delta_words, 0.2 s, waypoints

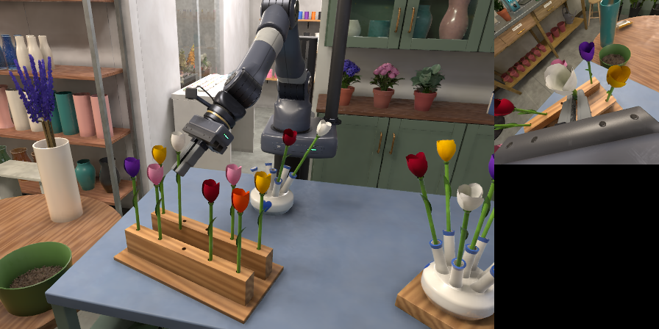R -137 308 670, -58 65 -49, -63 2 77, 7. Base. Camera 516, 1 41 91, 100 -2 0

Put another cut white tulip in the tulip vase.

R right 2 up 34 away 5 tipnear 1 open 2 B500500499
